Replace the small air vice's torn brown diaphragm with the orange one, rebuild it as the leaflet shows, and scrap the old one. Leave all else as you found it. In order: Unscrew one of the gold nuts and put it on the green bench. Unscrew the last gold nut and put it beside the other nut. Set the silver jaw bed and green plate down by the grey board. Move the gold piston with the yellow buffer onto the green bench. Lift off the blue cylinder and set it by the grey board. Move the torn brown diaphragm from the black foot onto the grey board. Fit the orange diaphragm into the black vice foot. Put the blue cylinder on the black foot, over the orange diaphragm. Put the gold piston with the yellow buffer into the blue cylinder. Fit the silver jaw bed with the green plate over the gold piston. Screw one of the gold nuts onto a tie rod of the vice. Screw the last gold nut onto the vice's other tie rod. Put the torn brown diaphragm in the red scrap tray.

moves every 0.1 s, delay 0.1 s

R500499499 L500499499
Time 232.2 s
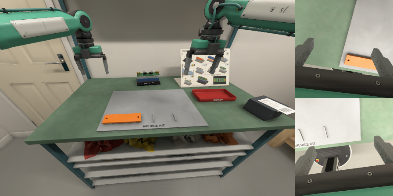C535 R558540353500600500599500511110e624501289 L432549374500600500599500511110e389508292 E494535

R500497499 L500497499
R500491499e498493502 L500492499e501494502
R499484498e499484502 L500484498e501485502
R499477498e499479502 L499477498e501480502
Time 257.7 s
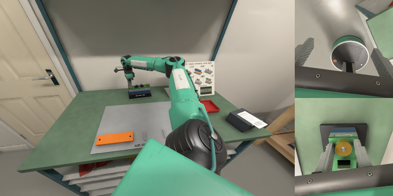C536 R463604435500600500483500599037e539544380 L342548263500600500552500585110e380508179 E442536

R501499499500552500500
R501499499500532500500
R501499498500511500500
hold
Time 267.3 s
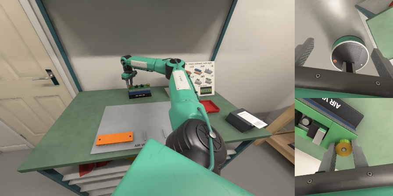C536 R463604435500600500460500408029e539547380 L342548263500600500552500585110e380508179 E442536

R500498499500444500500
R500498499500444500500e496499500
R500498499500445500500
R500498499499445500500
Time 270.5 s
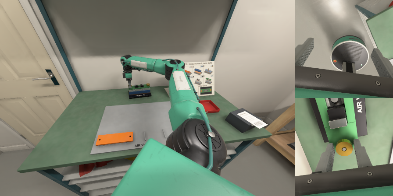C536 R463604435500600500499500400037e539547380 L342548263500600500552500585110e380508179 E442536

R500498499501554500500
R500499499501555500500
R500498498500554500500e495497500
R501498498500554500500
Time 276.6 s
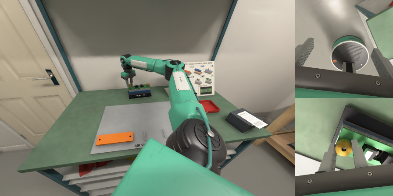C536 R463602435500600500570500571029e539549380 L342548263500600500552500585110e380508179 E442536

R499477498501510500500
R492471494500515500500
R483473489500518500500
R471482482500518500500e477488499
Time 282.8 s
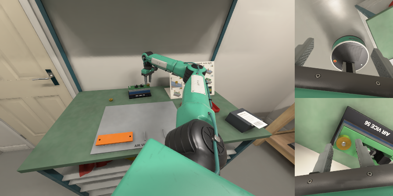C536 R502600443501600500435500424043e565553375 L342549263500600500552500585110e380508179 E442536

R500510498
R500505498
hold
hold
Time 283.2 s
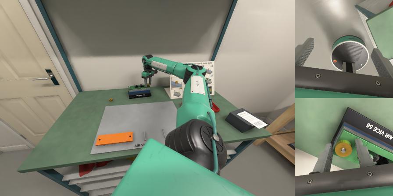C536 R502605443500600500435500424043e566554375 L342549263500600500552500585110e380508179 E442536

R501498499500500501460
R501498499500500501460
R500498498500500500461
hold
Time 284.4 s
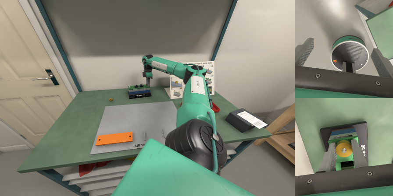C536 R502605444500600500543500409028e566554375 L342549263500600500552500585110e380508178 E442536

R500498497499446500500e496496501
R500498497499445500500
R500498496499445500500
R500498496499446500500
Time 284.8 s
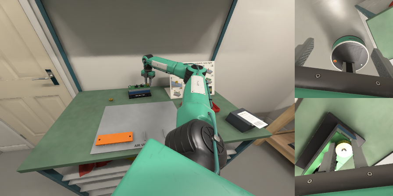C536 R502605444500600501592500460028e566553374 L342548263500600500552500585110e380508178 E442536

R500498496499446500500
R501498496499445499500
R501498496499450499500
R501498496499469499500
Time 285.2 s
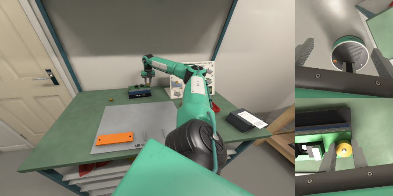C536 R502605444499600501592500539028e566554374 L342548263500600500552500585110e380508178 E442536

R501498496499489499500
hold
hold
R502498496499500499510
R502498496499500499509e496496501
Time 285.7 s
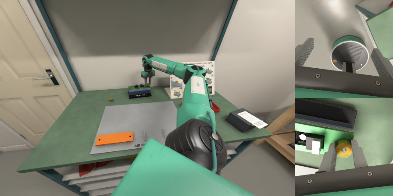C536 R502605444499600501583500556028e566554374 L342548263500600500552500585110e380508178 E442536

Re496495501
hold
hold
hold
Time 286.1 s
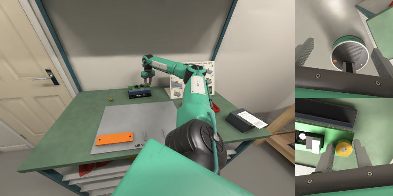C536 R502605443500600500583500556037e566554375 L342548263500600500552500585110e380508178 E442536

R500499499500513500500
R500500499500535500500
R501499499500550500500
R501498499500555500500
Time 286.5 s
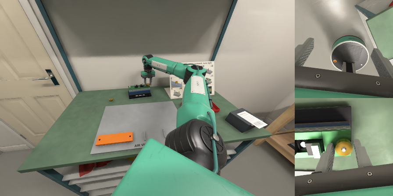C536 R502605443500600500599500514037e566554375 L342548263500600500552500585110e380508179 E442536

R500498498501555500500
R500498498501555500500e497496501
R501499499500556500500
R500498499500556500500
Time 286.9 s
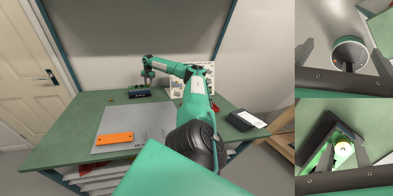C536 R502605444500600500577500436037e566553375 L342548263500600500552500585110e380508179 E442536

R500499498501555500500
R500498498501555500500
R501498499500555500500
R501498499500555500500e496496501
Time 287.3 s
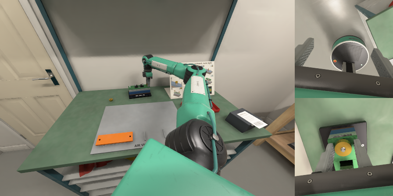C536 R502605444500600500504500400037e566554375 L342548263500600500552500585110e380508179 E442536

R500498498501555500500
R500498498501556500500
R501499498501555500500
R501499499500555500500
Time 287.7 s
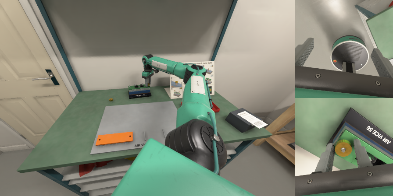C536 R502605443500600500428500430037e566554375 L342548263500600500552500585110e380508179 E442536

R500499499500555500500
R500498499501555500500e497497501
R500498498501555500500
R500498498500555500500
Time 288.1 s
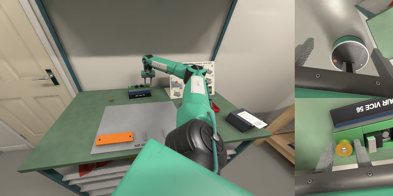C536 R502605443500600500400500495037e566554375 L342549263500600500552500585110e380508179 E442536

R501499498500556500500
R500498499500555500500e496497501
R501499499500555500500
R500498499501555500500
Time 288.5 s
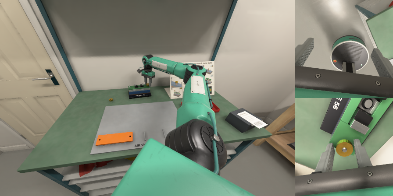C536 R502605444499600500438500578037e566553375 L342548263500600500552500585110e380508179 E442536

R501499498500555499500
R500498498500555500500
R500498499501555500500e497497501
R501498499500555500500
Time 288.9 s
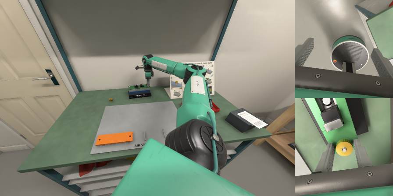C536 R502605444500600500516500599037e566554375 L342548263500600500552500585110e380508179 E442536

R500498498500542500500
R500499498500520500500
R500498499500505500500
R501498499
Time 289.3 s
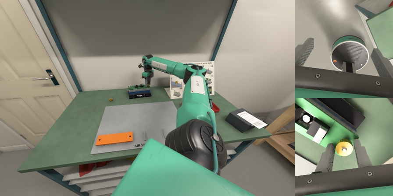C536 R502605444500600500552500585037e566554375 L342549263500600500552500585110e380508179 E442536

R501499498500500500463
hold
hold
hold
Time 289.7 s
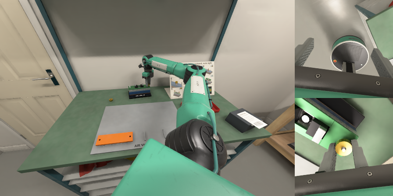C536 R502605443500600500553500585029e566554375 L342549263500600500552500585110e380508179 E442536

R500498498500487500500
R500498498500465500500
R500498498500450500500e496496501
R500498498500445500500
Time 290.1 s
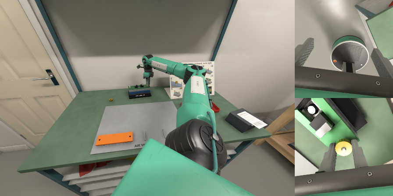C536 R502605444500600500511500599028e566553374 L342548263500600500552500585110e380508179 E442536

R500498498500445500500
R500498498499444500500
R500498497499444500500
R500498497499444500500
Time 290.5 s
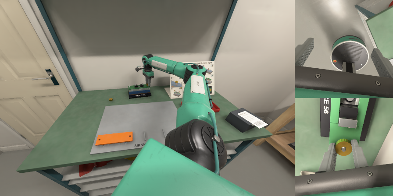C536 R502604444500600500441500581028e566553374 L342548263500600500552500585110e380508179 E442536

R500498497499445500500e497498501
R500498497499445500500
R500498497499444500500
R501498497499444500500
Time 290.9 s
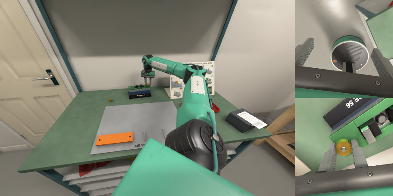C536 R502605444500600501401500510028e566554374 L342549263500600500552500585110e380508178 E442536

R501498497499445500500e496496501
R501498497499445500500
R501498497499445500500
R501498497500445500500
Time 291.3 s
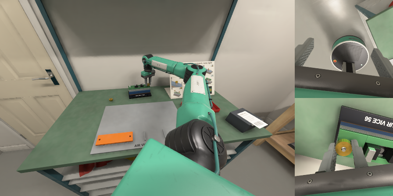C536 R502604444500600500433500426028e566553374 L342548263500600500552500585110e380508178 E442536

R501498497500445500500
R501498497499445500500
R501498497499444500500e496496501
R501498498499445499500
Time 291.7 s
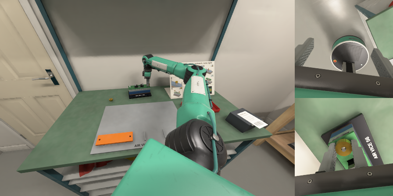C536 R502604443499600501510501400028e566553374 L342548263500600500552500585110e380508178 E442536

R501498498499444499500
R501498498499445500500
R501498498499445500500
R501498498499445500500
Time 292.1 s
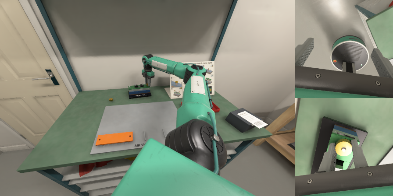C536 R502604444500600501574501433028e566553375 L342548263500600500552500585110e380508179 E442536

R501498498499445500500
R501498498500445499500e496495501
R501498498500444499500
R501498498500444499500
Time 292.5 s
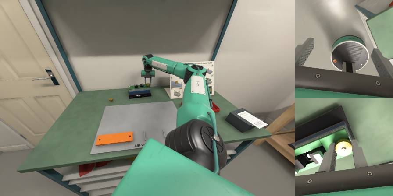C536 R502604443499600501599500510028e566554374 L342548263500600500552500585110e380508179 E442536

R501498498500458499500
R501498498500480499500
hold
R501498498500499499500
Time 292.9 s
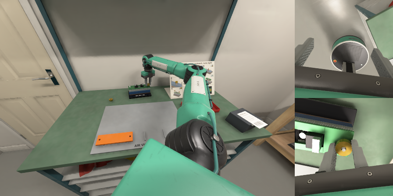C536 R502604443499600501583500556028e566554374 L342548263500600500552500585110e380508179 E442536

hold
hold
R500498498500500499510
R500498498500501499509
